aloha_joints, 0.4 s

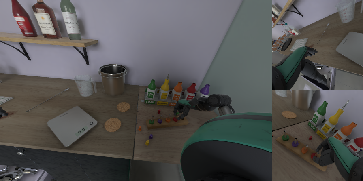R joints -27 23 62 132 60 -85 2, 278 -485 64, 7 18 -98, 94 -34 0, 8, tips 15 30 125, 16 63 126, 6 44 74, -10 40 66, -21 39 60. L joints 47 21 -15 104 22 -102 19, 572 207 153, 0 0 -100, -100 0 0, 96, tips 15 12 123, 21 -106 124, 4 -106 125, -13 -107 122, -28 -104 102. Torso joints 261. Base. Head -36 29. Camera 121 -53 474, 66 -51 -56, -58 -81 6
[0.812, 0.365, -0.257, 1.822, 0.376, -1.775, 0.332, 1.00, 0.015, 0.012, 0.123, 0.021, -0.106, 0.124, 0.004, -0.106, 0.125, -0.013, -0.107, 0.122, -0.028, -0.104, 0.102, -0.479, 0.393, 1.081, 2.295, 1.056, -1.485, 0.030, 0.09, 0.015, 0.030, 0.125, 0.016, 0.063, 0.126, 0.006, 0.044, 0.074, -0.010, 0.040, 0.066, -0.021, 0.039, 0.060, 0.261, 0.000, 0.000, 0.000, -0.623, 0.504]

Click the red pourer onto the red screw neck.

[0.812, 0.365, -0.257, 1.822, 0.376, -1.775, 0.331, 1.00, 0.015, 0.012, 0.123, 0.021, -0.106, 0.124, 0.004, -0.106, 0.125, -0.013, -0.107, 0.122, -0.028, -0.104, 0.102, -0.485, 0.382, 1.064, 2.288, 1.040, -1.469, 0.019, 0.00, 0.015, 0.038, 0.125, 0.017, 0.053, 0.126, 0.006, 0.044, 0.074, -0.010, 0.040, 0.065, -0.021, 0.039, 0.060, 0.261, 0.000, 0.000, 0.000, -0.622, 0.504]
